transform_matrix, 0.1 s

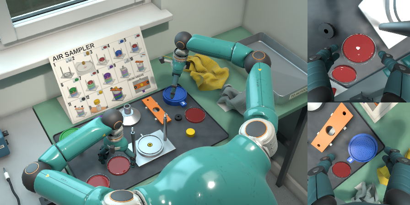R 610 -287 100, 10 9 -99, 76 -65 2, 119, tips 0 -69 145, 12 67 146, -12 67 147. L 417 92 33, 0 -1 -100, -71 -70 0, 96, tips 0 57 145, 12 -56 147, -12 -56 147. Base. Camera -433 431 1222, 62 -36 -70, -52 -85 -1
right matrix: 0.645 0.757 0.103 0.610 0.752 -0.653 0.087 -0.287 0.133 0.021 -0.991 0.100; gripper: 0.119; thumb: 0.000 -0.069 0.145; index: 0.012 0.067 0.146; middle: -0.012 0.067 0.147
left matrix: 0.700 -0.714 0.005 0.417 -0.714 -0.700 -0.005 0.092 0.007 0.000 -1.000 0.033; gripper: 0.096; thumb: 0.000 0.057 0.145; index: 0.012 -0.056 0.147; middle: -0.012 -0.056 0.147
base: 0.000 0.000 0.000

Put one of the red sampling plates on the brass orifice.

right matrix: 0.642 0.763 0.076 0.619 0.758 -0.646 0.088 -0.299 0.116 0.001 -0.993 0.072; thumb: 0.000 -0.068 0.145; index: 0.012 0.068 0.147
left matrix: 0.700 -0.714 0.006 0.417 -0.714 -0.700 -0.006 0.092 0.008 0.000 -1.000 0.023; gripper: 0.085; thumb: 0.000 0.050 0.145; index: 0.012 -0.052 0.147; middle: -0.012 -0.052 0.147
